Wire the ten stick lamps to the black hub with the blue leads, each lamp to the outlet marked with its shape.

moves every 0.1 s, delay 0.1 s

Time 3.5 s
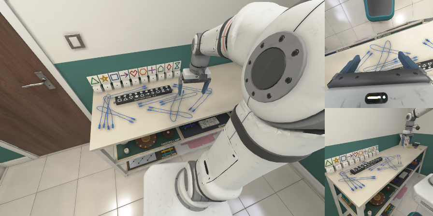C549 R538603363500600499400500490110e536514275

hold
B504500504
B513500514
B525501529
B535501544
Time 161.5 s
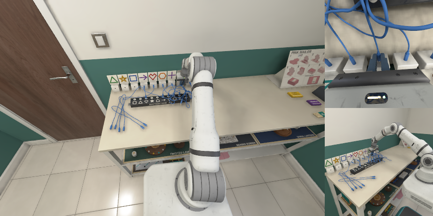C549 R543664458496597525401500487010e541566360

R499500513503500500500
R499499512
hold
hold
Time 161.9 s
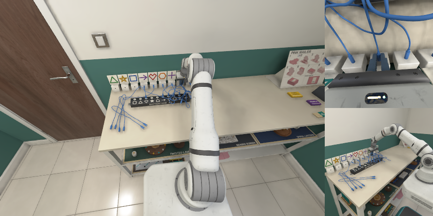C549 R542664460496597525401500486010e540568361

R500499503502501500500
R501499498501501500500
R501499497500500500500
hold
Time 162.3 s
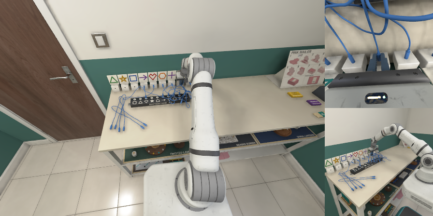C549 R542664459497596526401500487010e541566359

hold
R501499497500501500510
R501499497499501500509
R501499497499500500500
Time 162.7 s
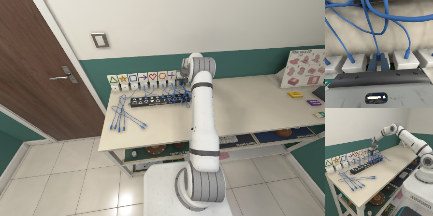C549 R542664459496596526401500487010e541567359

hold
hold
hold
hold
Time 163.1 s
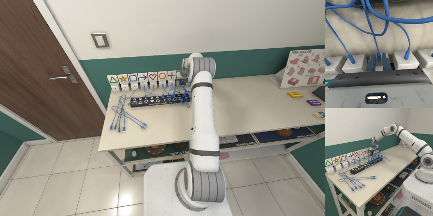C549 R542664458496597526401500487019e541566359

hold
R500498500
R500487498500501500500
R500473496499502500500
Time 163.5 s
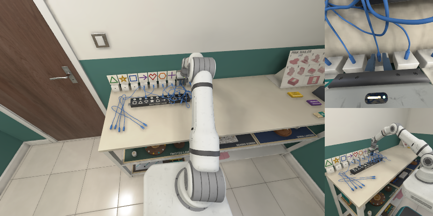C549 R543662458496597525401500487019e541566359

R500455490495505501500
R499446483491509502500
R498446470489513502500
R496455456487515502500
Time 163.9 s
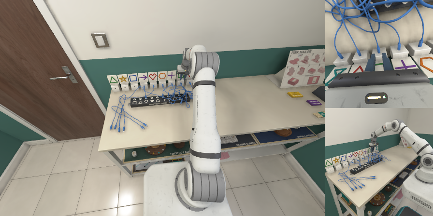C549 R542643452497599516400497499019e540557353

R495470445486515502500
R494483441486515502500
R494496439486514502500
R494504439486515503500
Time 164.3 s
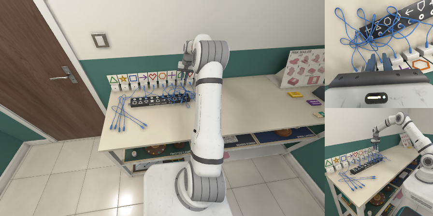C549 R540634429496600499402496520019e539543342

R494515442485516503500
R495523450484517503500
R496533467486514502500
R499537483490510502500
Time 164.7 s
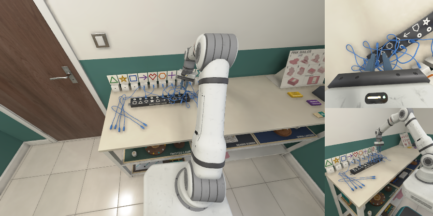C549 R538641411491598483408498539019e540539338

R500527494494505501500
hold
R500500499500500500500
hold
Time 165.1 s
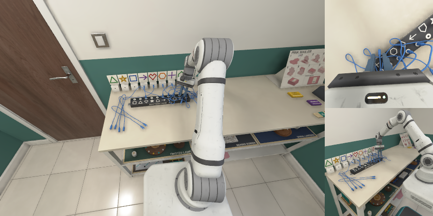C549 R538649408489597477411500545019e540544343

R500500500
R499505499504497499500
R498514496510491496500
R498522494515487494500
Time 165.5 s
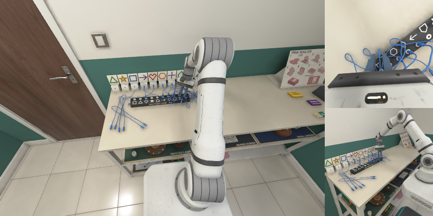C549 R538652407492598482409500540019e539542341

R498527495515486494500
R498527497512489496500
R499525499508493497500
R500521499505496498500
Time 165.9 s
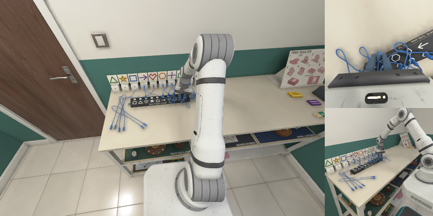C549 R537661406499600497404500527019e537540338

R500516499
R500512500
R500508500
R500504500500500500481
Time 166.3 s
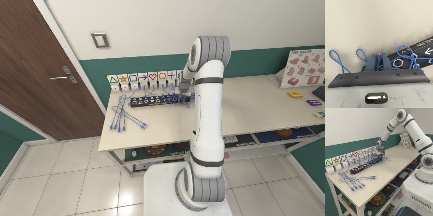C549 R537668406500600500403500524019e537542341

R500501500
hold
hold
hold
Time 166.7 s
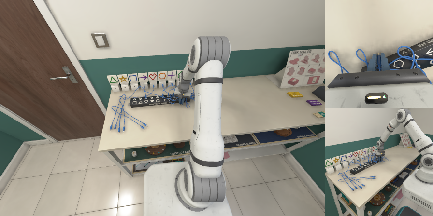C549 R537668406500600500403500524011e537542341

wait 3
R496499494498501501500
R492497486495502502500
R487495478490504505500
R485495473484506507500
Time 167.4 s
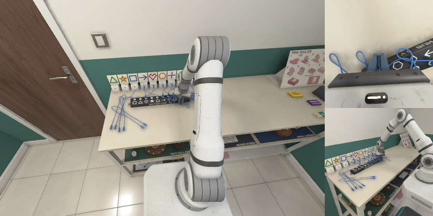C549 R536668404499600497403500525010e536542340

R484496471481508508500
R485497473482508507500
R490498482488505505500
hold
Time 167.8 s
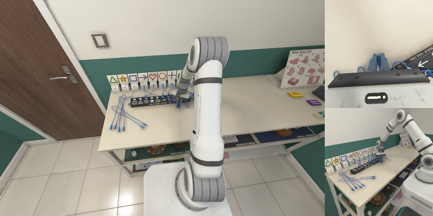C549 R529666392487596473407498536010e537543342

hold
hold
R493500487491504504500
R485500474482508507500
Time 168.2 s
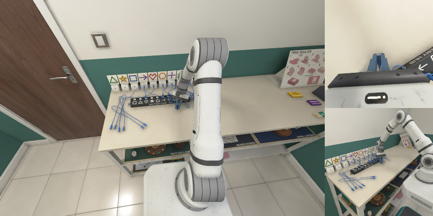C549 R529666391486595471407497537010e537544343

R480502466477510509500
R479504464479509509500
R479505463484507507500
R482506467489504505500
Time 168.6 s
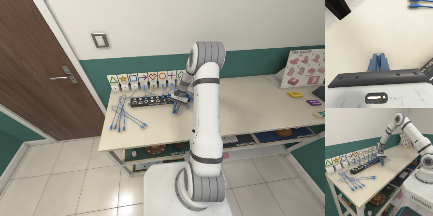C549 R522667379472582450412499548010e538548347

R490506482
R499507498498501501500
R504506507
R504505507500500500510
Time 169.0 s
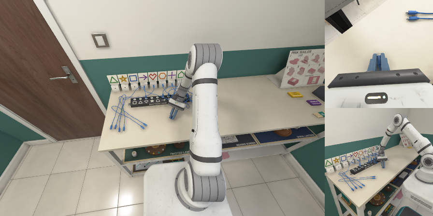C549 R517669371467575443414500551010e537550348

R502503504500500500508
hold
hold
hold
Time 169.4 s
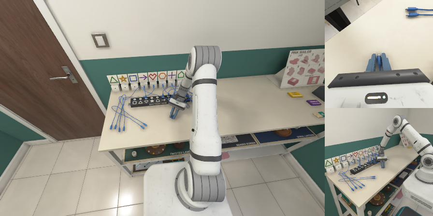C549 R518670373466575443414501552018e537552350

R502501504502500499500
R504501507
R505501509502500499500
R505501509
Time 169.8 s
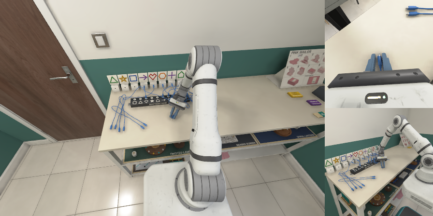C549 R519670374467576444414500551018e538552350

R504501507
hold
hold
hold
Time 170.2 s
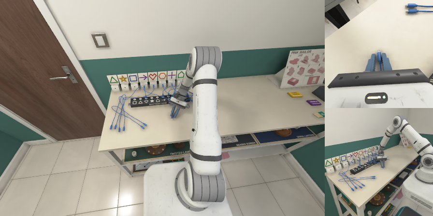C549 R520670376467576444414500551018e538553351

R501501502
R502501503
R502502503
R502503503
R501503502501500499482
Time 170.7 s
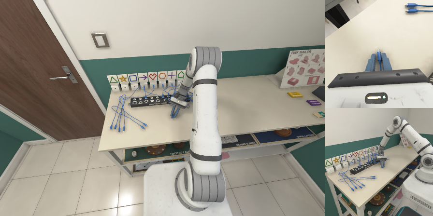C549 R521671377467576444414500551018e539553351

hold
hold
hold
hold
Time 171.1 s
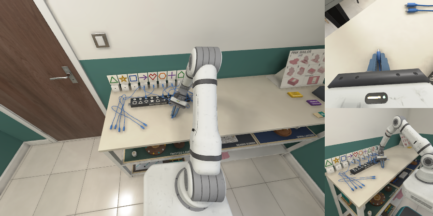C549 R521671377467576444414500551010e539553351

hold
R501489501502500499500
R501473501505500499500
R499457502514499499500
R497451503523498498500
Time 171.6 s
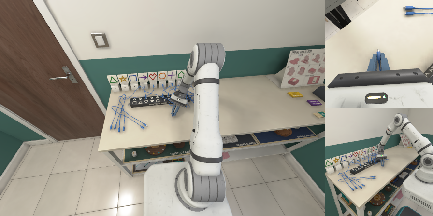C549 R521662377468581451414497551010e538545343

R494454508529496498500
R490460513531495497500
R486469521532494497500
R482475526532493496500
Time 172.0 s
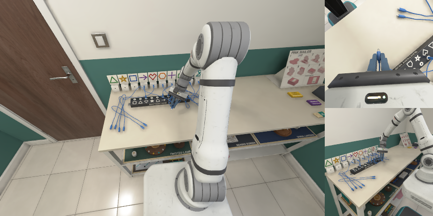C549 R518647381472594482411482542010e536530326

R479482531531491496500
R476486535531490495500
R473491539530490494500
R472494541530491494500
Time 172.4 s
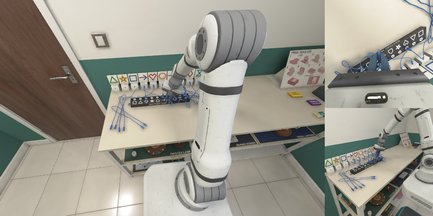C549 R509640394478595520406474521010e532523313

R471499542529491493500
R472504542529491492500
R473509539529491490500
R477516533528492488500
